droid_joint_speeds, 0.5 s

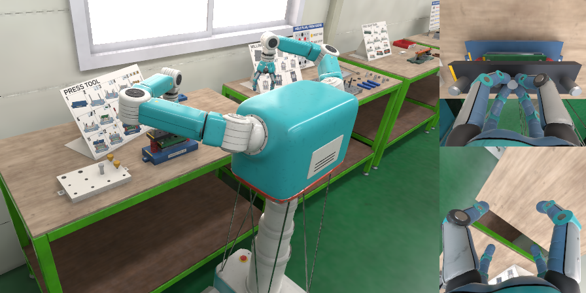R joints 78 75 -52 116 105 -103 69, 394 -294 215, -1 -1 -100, 99 -13 -1, 94, tips 0 -53 123, 53 0 123, 0 54 123, -54 0 123. L joints 85 56 -73 103 -86 87 17, 465 199 124, 2 0 -100, 67 -74 2, 12, tips 0 14 122, 14 0 122, 0 -11 123, -11 0 123. Torso joints 429. Base. Camera -527 927 801, 59 -61 -53, -69 -72 7

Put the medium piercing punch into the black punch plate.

[0.00, 0.00, 0.00, 0.00, 0.00, 0.00, 0.00, 0.26, 0.000, 0.000, 0.000, 0.000, 0.000, 0.000, 0.000, 0.000, 0.000, 0.000, 0.000, 0.000, 0.00, -0.01, 0.00, 0.00, 0.00, 0.00, 0.00, 0.75, 0.000, 0.034, 0.005, 0.035, -0.002, 0.007, -0.002, -0.037, 0.005, -0.045, -0.002, 0.006, 0.000, 0.000, 0.000, 0.000]
